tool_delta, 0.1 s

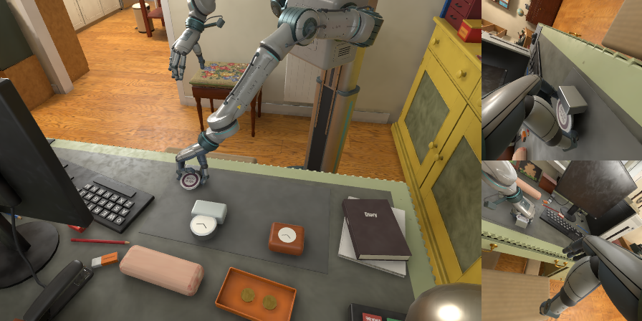R -189 428 962, 0 100 0, -61 0 -79, 93, tips 15 -10 122, 21 103 119, 4 105 123, -13 105 119, -28 101 98. L -179 637 638, -9 92 -37, 97 -1 -26, 41, tips 14 -6 122, 15 -87 122, 6 -36 87, -9 -32 78, -18 -32 70. Camera 1410, -2 66 75, 100 3 0

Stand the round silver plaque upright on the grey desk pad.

R500500500 L500500500500500500496t500499500i500503500m500500501r500500500l501500500
